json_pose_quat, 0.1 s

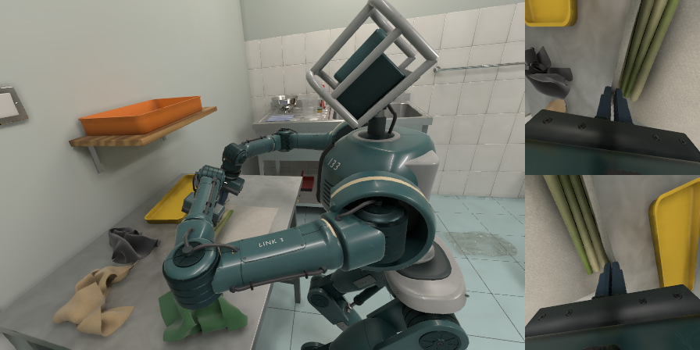R 521 -91 872, 42 0 -91, 91 -2 42, 2. L 522 83 872, 42 -1 -91, -91 0 -42, 7. Base. Camera 121 606 1330, 28 -86 -42, -96 -26 -10
{"right": {"position": [0.521, -0.091, 0.872], "rotation": [0.152, 0.697, 0.685, 0.151], "gripper": 0.002}, "left": {"position": [0.522, 0.083, 0.872], "rotation": [0.149, -0.688, 0.693, -0.154], "gripper": 0.007}, "base": [0.000, 0.000, 0.000]}

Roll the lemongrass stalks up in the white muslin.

{"right": {"rotation": [0.155, 0.696, 0.684, 0.154], "gripper": 0.003}, "left": {"position": [0.521, 0.083, 0.872], "rotation": [0.152, -0.688, 0.692, -0.157], "gripper": 0.005}}
